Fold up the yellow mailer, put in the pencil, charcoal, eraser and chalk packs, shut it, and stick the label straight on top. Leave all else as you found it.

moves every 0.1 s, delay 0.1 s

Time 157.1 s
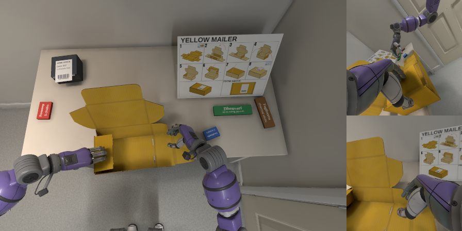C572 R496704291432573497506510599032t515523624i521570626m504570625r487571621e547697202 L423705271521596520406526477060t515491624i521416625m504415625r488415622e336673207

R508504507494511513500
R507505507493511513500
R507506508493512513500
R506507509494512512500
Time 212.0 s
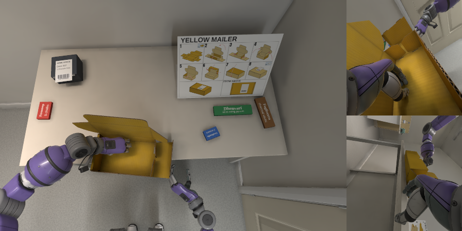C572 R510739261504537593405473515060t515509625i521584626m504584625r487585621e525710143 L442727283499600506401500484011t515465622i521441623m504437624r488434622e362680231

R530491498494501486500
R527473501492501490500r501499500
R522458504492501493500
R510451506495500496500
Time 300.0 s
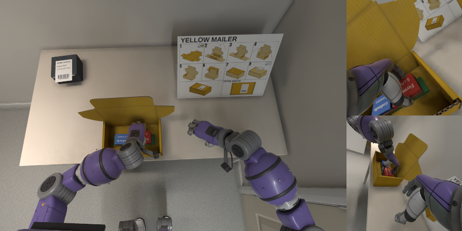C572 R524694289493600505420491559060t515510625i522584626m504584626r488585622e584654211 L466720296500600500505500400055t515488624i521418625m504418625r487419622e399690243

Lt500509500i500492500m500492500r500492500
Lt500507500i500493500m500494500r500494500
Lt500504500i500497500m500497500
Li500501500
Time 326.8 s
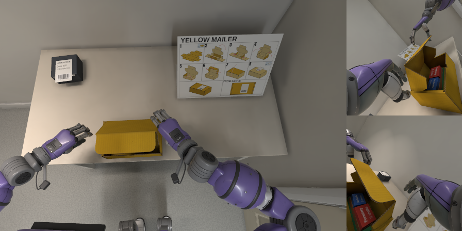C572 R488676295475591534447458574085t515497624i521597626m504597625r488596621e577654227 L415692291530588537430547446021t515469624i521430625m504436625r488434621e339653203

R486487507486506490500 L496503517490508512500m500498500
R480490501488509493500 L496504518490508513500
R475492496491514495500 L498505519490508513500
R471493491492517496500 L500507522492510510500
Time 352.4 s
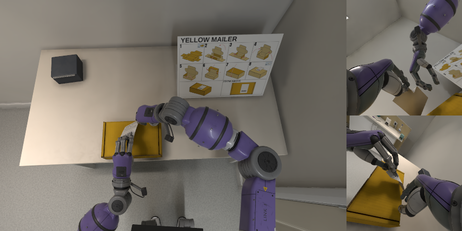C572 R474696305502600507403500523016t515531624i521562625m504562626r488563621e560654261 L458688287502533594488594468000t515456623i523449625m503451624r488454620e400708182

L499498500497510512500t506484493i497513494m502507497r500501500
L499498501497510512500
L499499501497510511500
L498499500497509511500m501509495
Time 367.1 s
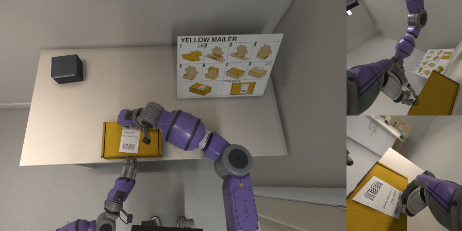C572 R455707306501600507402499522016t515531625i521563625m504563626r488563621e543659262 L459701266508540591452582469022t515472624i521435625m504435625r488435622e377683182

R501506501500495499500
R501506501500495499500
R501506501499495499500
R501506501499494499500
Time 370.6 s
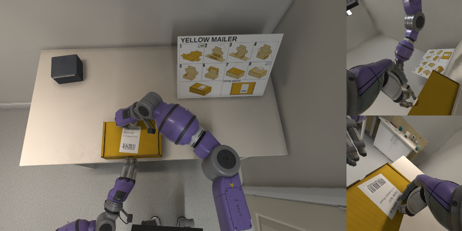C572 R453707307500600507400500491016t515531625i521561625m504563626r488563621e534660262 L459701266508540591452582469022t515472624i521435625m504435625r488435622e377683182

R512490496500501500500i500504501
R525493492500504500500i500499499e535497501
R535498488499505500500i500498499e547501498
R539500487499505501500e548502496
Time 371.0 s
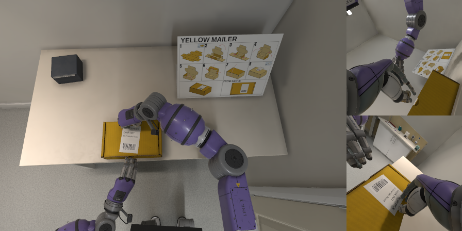C572 R461704304500600508400501495017t515531625i521564626m504563626r488563621e547659262 L459701266508540591452582469022t515472624i521435625m504435625r488435622e377683182

R533502488499504500500
R518504494
R505508498
R500509500500500500500
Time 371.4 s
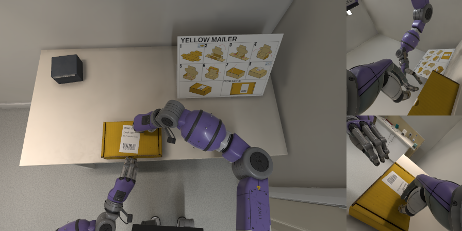C572 R472705300500600507400500499017t515531625i521563626m504563626r488563621e557660260 L459701266508540591452582469022t515472624i521435625m504435625r488435622e377683182

R499507500
R497503500
R495502500
R494502500i500501500
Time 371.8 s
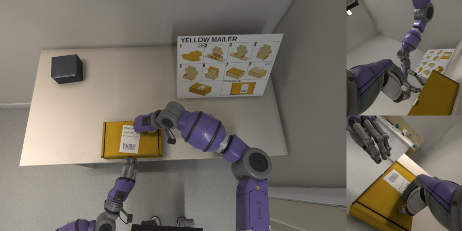C572 R471707300500600507400500499016t515531625i521561625m504563626r488563621e557661260 L459701266508540591452582469022t515472624i521435625m504435625r488435622e377683182

R494502500
R494502500
R494502500
R494502500i501501500
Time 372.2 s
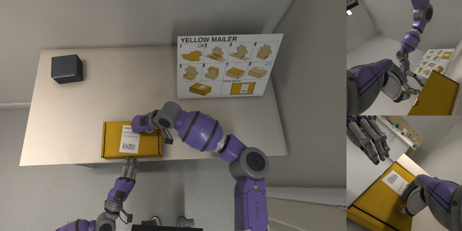C572 R469707300500600507400500499018t515530625i521562625m504563626r488563621e555661261 L459701266508540591452582469022t515472624i521435625m504435625r488435622e377683182

R495502499t500503499
hold
R499502500t500503499
Rt500501500
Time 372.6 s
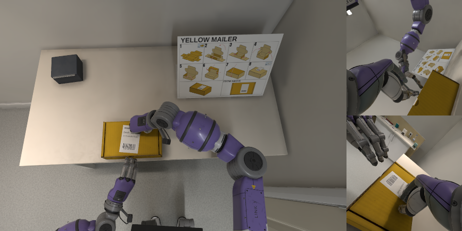C572 R467707300500600507400500499014t515532624i521561625m504562626r488563621e554661261 L459701266508540591452582469022t515472624i521435625m504435625r488435622e377683182

Rt500499500i500503501
R499502500500501499500 L494500499500500498500t500505500i500495500m500495500r500494500
R498502500499504496500 L480499498498501492500t500511500i500489500m500489500r500490500
R497502501499506494500i500504501m499500499 L469498497497501488500t500513500i500487500m500487500r500487500
R496503501500507493500 L465497496497501486500
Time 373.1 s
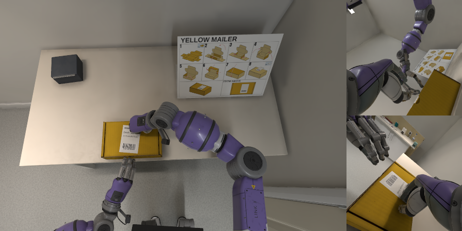C572 R467707300503600507400503503015t515531624i521560625m504562625r488563621e552660261 L454700265512541591458585468036t515479624i521427625m504427625r488427622e373675181

R494503501500507493500i499505502 L464498496497501486500
R488503501i499507502 L464498496497501486500
R482503502m500500501 L465498497497501486500
R479503502i500510503 L465498497497501486500
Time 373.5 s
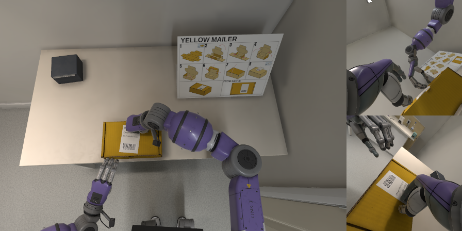C572 R463707300511599506401510510014t515531624i520557624m503562624r488563621e546658262 L439699263522541588476590464049t515485624i521421625m504421625r488421622e368659181

R478503502i501511503 L469498497497500488500
R479503501i501512503m501501500 L483500498
R481503499i501512503e482497500
R484502494i501513503 L500500501
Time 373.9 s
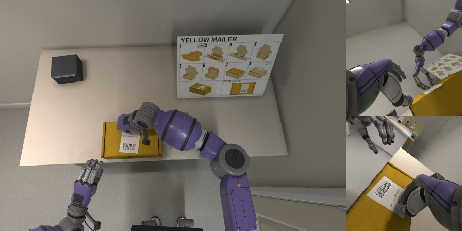C572 R455707301511599505401510510014t515531624i521559624m504562625r488563621e537657263 L429699262528541587487591461050t515486624i521421625m504421625r488421622e367652181

R488502487i501513503
R493503480
R500504479
R508505484
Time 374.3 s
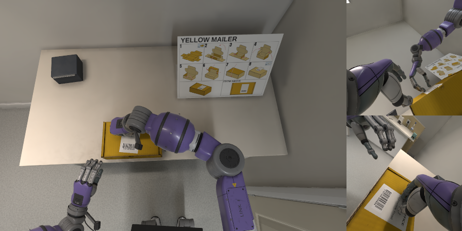C572 R450706295510599506401510510018t515531624i521567626m504562625r488563621e538656263 L429699262528541587487591461050t515486624i521421625m504421625r488421622e367652181

R514506490i501503500
R519506494i501500500
R522506496i501495499
R523506499i500492499
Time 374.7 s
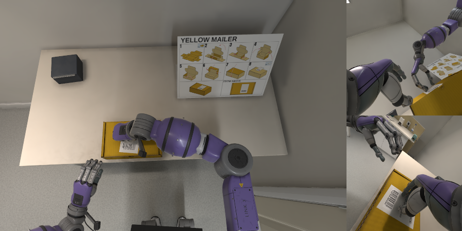C572 R456706291509599506401509510022t515531624i522573627m504563625r488563621e546657262 L429699262528541587487591461050t515486624i521421625m504421625r488421622e367652181

R523506498i500490499e518498499
R520505496i499490499
R516504491i499492499
R508503483i499494498
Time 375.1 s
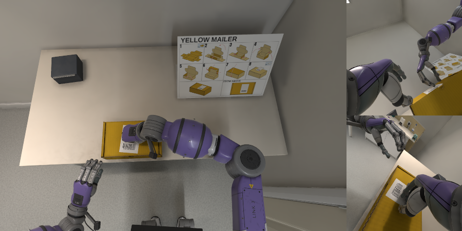C572 R464707290510599506401509510017t515531624i521564626m504563625r488563621e554657262 L429699262528541587487591461050t515486624i521421625m504421625r488421622e367652181

R501502479i500496499
R494502482
R489502488i500501500
R484501494i500503500
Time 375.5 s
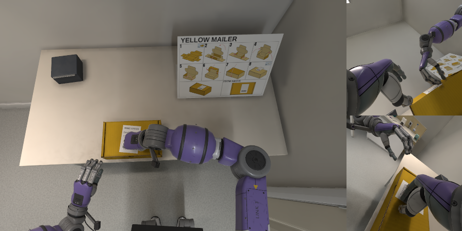C572 R463707282511599506401510510014t515531624i521558624m504562625r488563621e554657261 L429699262528541587487591461050t515486624i521421625m504421625r488421622e367652181

R481501500i500505501
R480501502
R479501502i501505502
R480501501i501506502
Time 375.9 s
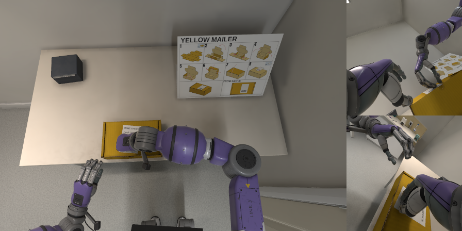C572 R456707282511599506401511510014t515531624i521559624m504562625r488563621e545658262 L429699262528541587487591461050t515486624i521421625m504421625r488421622e367652181

R482501501
Ri500507502
Ri500507502
R500502501i500508502
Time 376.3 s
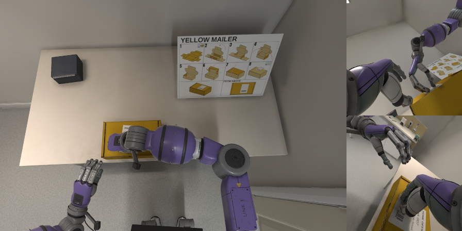C572 R450707282511599505401511510015t515531624i521560625m504562625r488563621e541658263 L429699262528541587487591461050t515486624i521421625m504421625r488421622e367652181

hold
Ri500508502
R500504501
R503505501i500509502
R510505500e510499500
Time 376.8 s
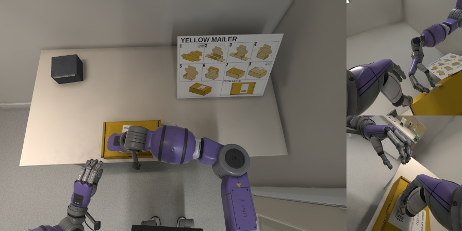C572 R450707282510599506401510510015t515531624i521561625m504562625r488563621e541658262 L429699262528541587487591461050t515486624i521421625m504421625r488421622e367652181

R516505500i500509502
R520506500
R522508500i500500501
R523509500i500493499
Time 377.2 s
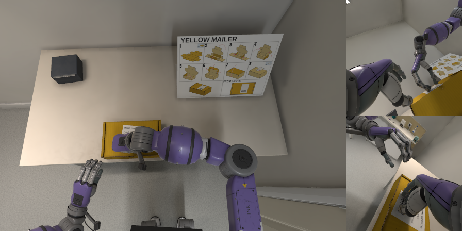C572 R456706281509599506401508510023t515531624i521575628m504562625r488563621e548657262 L429699262528541587487591461050t515486624i521421625m504421625r488421622e367652181

R522509500i500489498
R522509500i500485497
R519508500i500485497
R512507500i500488498
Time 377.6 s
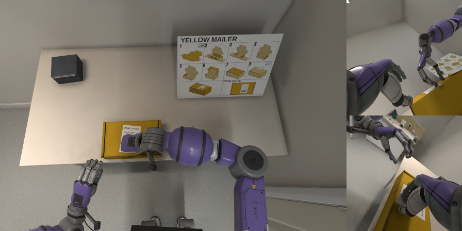C572 R463707281509599506401508510017t515531624i521564625m504562625r488563621e555658261 L429699262528541587487591461050t515486624i521421625m504421625r488421622e367652181

Ri500492499
hold
Ri500499500
R504497501t500495501i500507501m499506501r500506500
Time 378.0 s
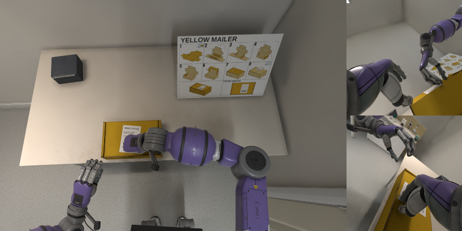C572 R464708281510599506401509510013t515531624i521557624m504562625r488563621e555658261 L429699262528541587487591461050t515486624i521421625m504421625r488421622e367652181

R506480502500501499500t500489500i500515501m499512500r500510500
R510466506501504502500t500484500i500521501m499517500r500511500e513482500
R520471513501509506500m500512500r500512500e525486496
R529480518501513508500
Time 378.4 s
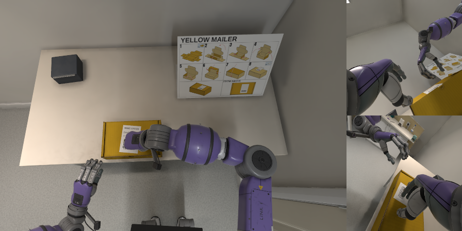C572 R469697284507600506402506516045t515517624i521577625m503578625r488575622e561653261 L429699262528541587487591461050t515486624i521421625m504421625r488421622e367652181

R533486521500515509500
R533487521500515509500
R534487522501515510500
R533488521501515510500
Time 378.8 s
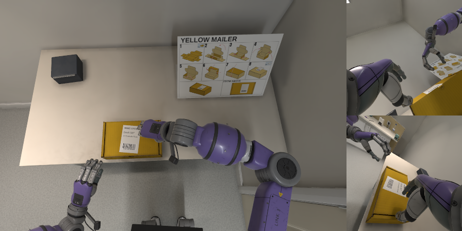C572 R483691293495600507408492538050t515514624i521579625m504580625r488580621e577654254 L429699262528541587487591461050t515486624i521421625m504421625r488421622e367652181

R533489521500515509500
R528490517500513507500e524499485
R515494509501507504500e513497492
hold
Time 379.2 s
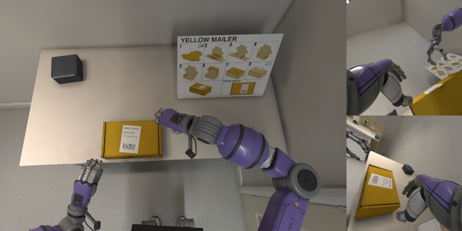C572 R493687299485598509417483553050t515514624i521579625m504580625r488580621e586654248 L429699262528541587487591461050t515486624i521421625m504421625r488421622e367652181

hold
hold
hold
hold
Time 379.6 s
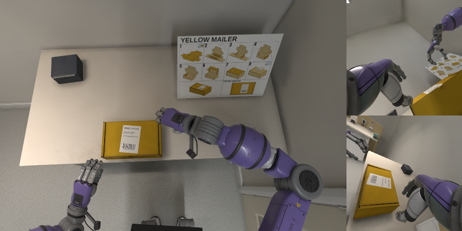C572 R493687299486598510417483553050t515514624i521579625m504580625r488580621e586654248 L429699262528541587487591461050t515486624i521421625m504421625r488421622e367652181

hold
hold
hold
hold
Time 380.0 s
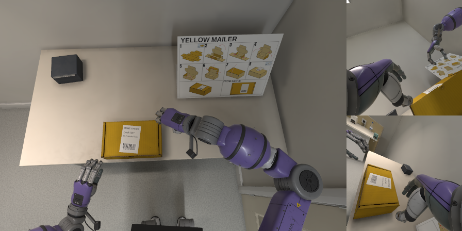C572 R493687299486598510417483553050t515514624i521579625m504580625r488580621e586654248 L429699262528541587487591461050t515486624i521421625m504421625r488421622e367652181

hold
hold
hold
hold
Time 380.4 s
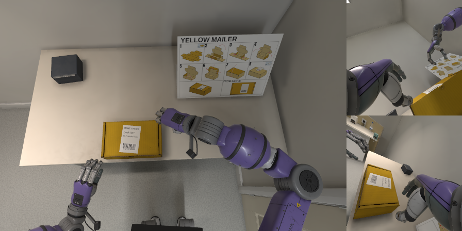C572 R493687299486598510417483553050t515514624i521579625m504580625r488580621e586654248 L429699262528541587487591461050t515486624i521421625m504421625r488421622e367652181

done
